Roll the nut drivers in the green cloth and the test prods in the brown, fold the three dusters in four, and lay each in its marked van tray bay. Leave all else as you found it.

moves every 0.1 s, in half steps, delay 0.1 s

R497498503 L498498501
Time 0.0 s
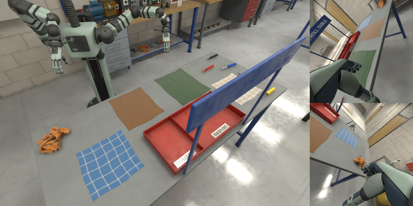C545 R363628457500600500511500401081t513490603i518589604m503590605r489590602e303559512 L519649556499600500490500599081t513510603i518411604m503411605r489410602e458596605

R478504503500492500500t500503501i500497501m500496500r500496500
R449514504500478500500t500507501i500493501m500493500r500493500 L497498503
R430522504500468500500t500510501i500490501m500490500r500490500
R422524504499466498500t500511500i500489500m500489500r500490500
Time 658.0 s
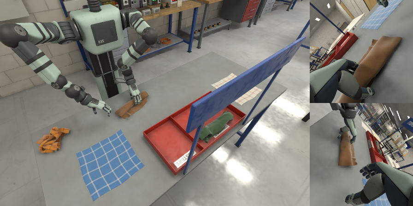C545 R426666401500600500600500505066t513500604i518578605m503578605r489579603e365558405 L465685442494600496441500581050t513492604i518429605m503429605r489431603e494588470

Lm500501500
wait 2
R501498502500498500500 L499488503
R501498504500496500500 L499478503
R499498504500494500500 L501476504500502500500
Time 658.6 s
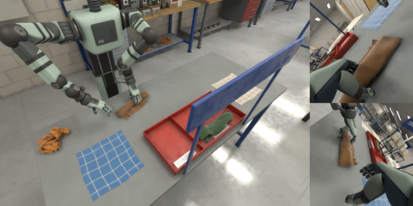C545 R426666400500600500600500505066t513500604i518578605m503578605r489579603e366558405 L465684442494600496441500581051t513492605i518429605m503429605r489429602e494587470

R499498504500494500500 L501476504
R499498503498494501500 L499476504
R501498504498492501500 L501478504498502501500
R509498508500488500500 L509480508499514498500
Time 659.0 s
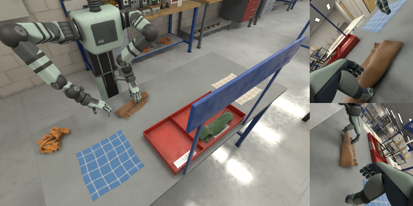C545 R426666401500600500600500510066t513500604i518578605m503578605r489579603e366558405 L465679442494600496442500581050t513492605i518429606m503429605r489429602e494583471

R518502511500482500500 L514482512501526497500
R525502511500480500500 L517486513501532497500
R525502511500478500500 L519486515501534496500
R521502512500478500500 L519484513499534496500
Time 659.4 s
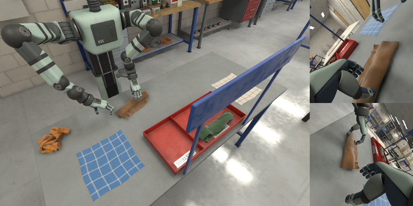C545 R429666402500600500598500522066t513500604i518578605m503578605r489579603e370559405 L468675444495600498456500590050t513492605i518429606m503429605r489429602e501577475

R521504512500480500500 L517484513499534498500e556476549
R521504512500480500500 L517484513501534497500e552480550
R521502512500478500500 L517484513501534496500e549482554
R521502512500478500500 L517484513501534496500
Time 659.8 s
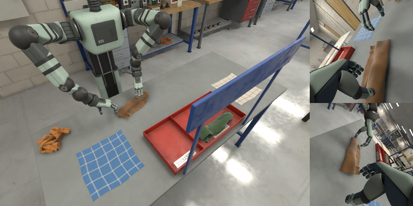C545 R434668404500600500592500539066t513500604i518578605m503578605r489579603e378560404 L472672447498600499483500599050t513492605i518429606m503429605r489429602e515571488

R523502512500480500500 L517486513501532497500
R530504514500480500500 L518492509499534498500
R537504515500480500500 L516498505499536498500
R539502517500480500500 L518502503500536500500
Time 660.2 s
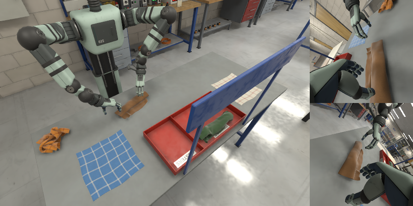C545 R439669406500600500586500552066t513500604i518578605m503578605r489579603e384561404 L475670448500600500505500600050t513492605i518429606m503429605r489429602e520569495

R539504517500480500500 L517502501498536501500
R539504517500480500500 L515500501498534501500
R539504517500480500500 L516500503499534498500
R539502517499480498500 L516502503499534498500
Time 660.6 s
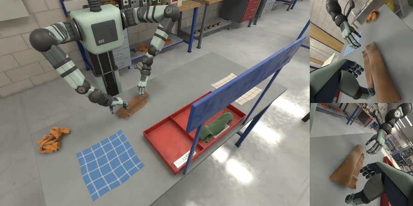C545 R449670410500600500575500566066t513500604i518578605m503578605r489579603e395565406 L480670449499600500534501594050t513492605i518429606m503429605r489429602e524568502

R537502515500480500500 L515502501500536500500
R538502515500480500500 L515502501500536500500
R537504515500482500500 L513502502500532500500
R523502512499488498500 L507500502500520500500
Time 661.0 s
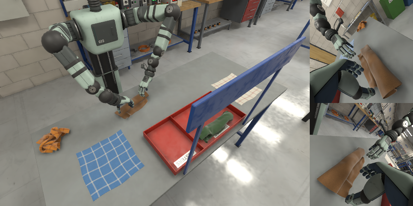C545 R458671413500600500565500576066t513500604i518578605m503578605r489579603e404568408 L483671449500600500558500581050t513492605i518429606m503429605r489429602e525568503

hold
R496498501500500500500
R496498501
hold
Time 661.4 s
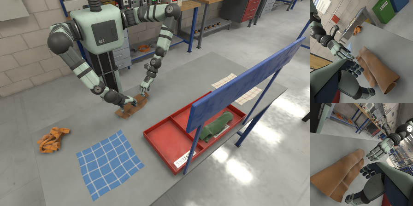C545 R460671414500600500562500578066t513500604i518578605m503578605r489579603e405568409 L484671449500600500563500578050t513492605i518429606m503429605r489429602e525567503

hold
R498498501
R497498499 L498500501
hold
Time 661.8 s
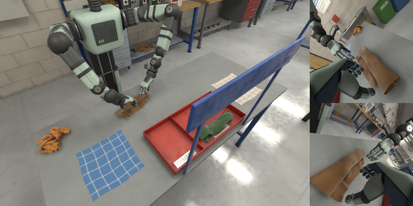C545 R460671414500600500562500578066t513500604i518578605m503578605r489579603e405568409 L484671449500600500562500578050t513492605i518429606m503429605r489429602e525568503

L498498501
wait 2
Rt500505500i500496500m500496500r500497500 Lt500497500i500503500m500504500r500503500
Rt500509500i500492500m500493500r500494500 Lt500493500i500506500m500505500r500505500
Rt500512500i500489500m500490500r500491500 Lt500495500i500509500m500505500r500505500
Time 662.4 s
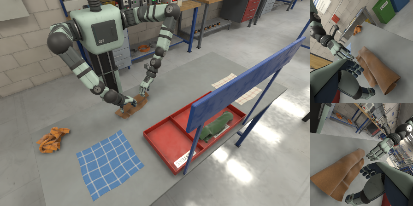C545 R459671414500600500562500578065t513500604i518578605m503578605r489578602e405568409 L484671449500600500562500578049t513492605i518429606m503430605r489429602e525568503

Rt500512500i500489500m500489500r500490500 Lt500496500i500505500m500505500r500505500
Rt500511500i500490500m500489500r500489500 Lt500496500i500505500m500505500r500505500
Rt500506500i500497500m500499500r500493500 Lm500504500r500505500
Rt500498500m500500501r500499500 Lt500496500m500503500r500503500
